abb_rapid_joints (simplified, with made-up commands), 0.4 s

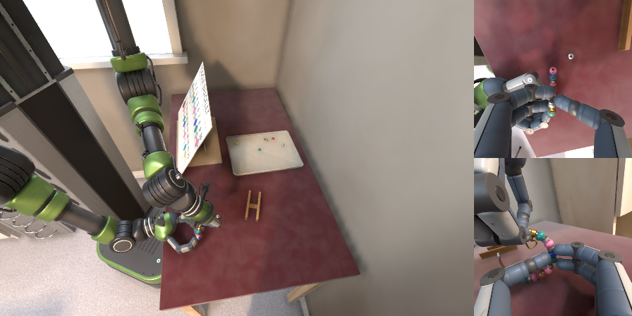R joints -13 -9 45 147 -62 -63, 443 -107 38, 100 5 -6, 4 -99 -14, 5, tips 0 -11 129, 12 10 130, -12 11 130. L joints -47 11 76 -33 -70 -126, 438 -71 72, -9 13 -99, 99 6 -8, 2, tips 0 10 129, 12 -7 130, -12 -11 131. Torso joints 755. Base. Camera 625 -303 732, -20 61 -77, 94 35 2
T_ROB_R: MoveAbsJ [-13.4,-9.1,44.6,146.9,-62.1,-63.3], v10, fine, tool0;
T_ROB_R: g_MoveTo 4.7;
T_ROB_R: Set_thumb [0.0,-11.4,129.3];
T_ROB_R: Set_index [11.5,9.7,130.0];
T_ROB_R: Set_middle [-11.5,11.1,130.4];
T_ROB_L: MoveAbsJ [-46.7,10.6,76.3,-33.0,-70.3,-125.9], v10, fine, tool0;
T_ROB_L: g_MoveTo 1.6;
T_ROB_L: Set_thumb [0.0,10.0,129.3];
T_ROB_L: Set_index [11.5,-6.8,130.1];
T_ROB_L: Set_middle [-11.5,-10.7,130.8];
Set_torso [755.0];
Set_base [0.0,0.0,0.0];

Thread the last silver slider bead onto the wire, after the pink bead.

T_ROB_R: MoveAbsJ [-1.7,-9.3,45.9,128.1,-67.1,-56.5], v200, fine, tool0;
T_ROB_R: g_MoveTo 0.0;
T_ROB_R: Set_thumb [0.0,-8.9,128.3];
T_ROB_R: Set_index [11.5,7.4,128.8];
T_ROB_R: Set_middle [-11.5,7.1,127.5];
T_ROB_L: MoveAbsJ [-46.3,9.4,78.1,-31.3,-68.3,-125.1], v20, fine, tool0;
T_ROB_L: g_MoveTo 0.5;
T_ROB_L: Set_thumb [0.0,7.8,128.3];
T_ROB_L: Set_index [11.5,-6.9,130.1];
T_ROB_L: Set_middle [-11.5,-7.3,129.2];
Set_base [0.0,0.1,0.0];
